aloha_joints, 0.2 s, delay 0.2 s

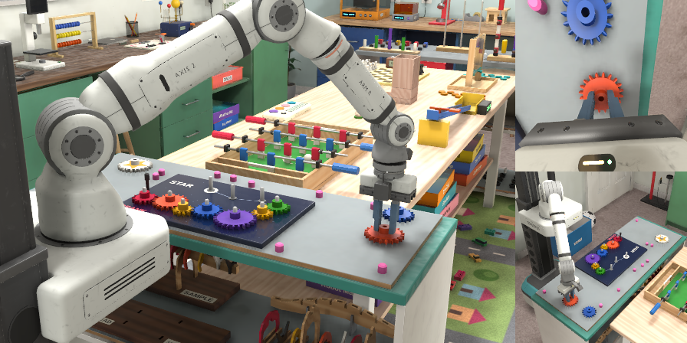R joints 35 57 80 0 43 -36, 581 -367 40, 0 0 -100, 0 -100 0, 23. Torso joints 535. Base. Camera -703 -770 637, 82 46 -34, 49 -87 0
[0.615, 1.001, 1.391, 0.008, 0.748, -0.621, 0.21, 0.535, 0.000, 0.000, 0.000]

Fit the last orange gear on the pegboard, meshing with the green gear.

[0.551, 0.857, 1.502, 0.008, 0.781, -0.548, 0.00, 0.535, 0.000, 0.000, 0.000]
